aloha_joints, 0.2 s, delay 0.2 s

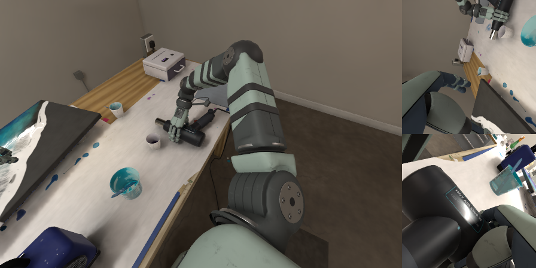R joints 129 46 0 79 -1 -66 -132, 479 -392 885, -1 0 -100, -17 99 0, 81, tips 13 -10 103, 18 88 104, 3 89 105, -11 90 102. L joints 168 11 11 114 -21 -14 -68, 542 70 1141, 47 0 -88, -22 97 -12, 81, tips 13 9 104, 20 -87 105, 5 -87 105, -8 -34 56. Torso joints 717. Base. Head -53 50. Camera 148 -63 1447, 36 -52 -78, -80 -60 3
[2.937, 0.185, 0.197, 1.986, -0.364, -0.251, -1.184, 1.00, 0.013, 0.009, 0.104, 0.020, -0.087, 0.105, 0.005, -0.087, 0.105, -0.008, -0.034, 0.056, 2.258, 0.798, -0.008, 1.386, -0.016, -1.151, -2.304, 1.00, 0.013, -0.010, 0.103, 0.018, 0.088, 0.104, 0.003, 0.089, 0.105, -0.011, 0.090, 0.102, 0.717, 0.000, 0.000, 0.000, -0.927, 0.867]

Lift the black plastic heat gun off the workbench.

[2.936, 0.183, 0.199, 1.985, -0.363, -0.251, -1.183, 1.00, 0.013, 0.009, 0.104, 0.020, -0.087, 0.105, 0.005, -0.088, 0.105, -0.008, -0.034, 0.055, 2.256, 0.799, -0.010, 1.383, -0.016, -1.152, -2.306, 0.93, 0.013, -0.003, 0.105, 0.018, 0.087, 0.104, 0.003, 0.082, 0.105, -0.011, 0.082, 0.102, 0.717, 0.000, 0.000, 0.000, -0.926, 0.867]
